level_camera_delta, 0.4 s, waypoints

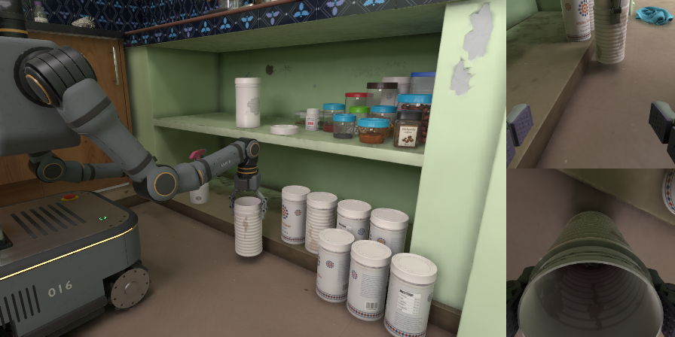R -19 432 968, 1 100 -1, 95 -1 -32, 92. L -314 420 1175, 86 29 -41, -44 4 -90, 106. Camera 599, 0 27 96, 100 0 0

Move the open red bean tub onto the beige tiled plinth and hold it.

R419502576505497506490 L592525467500500500500
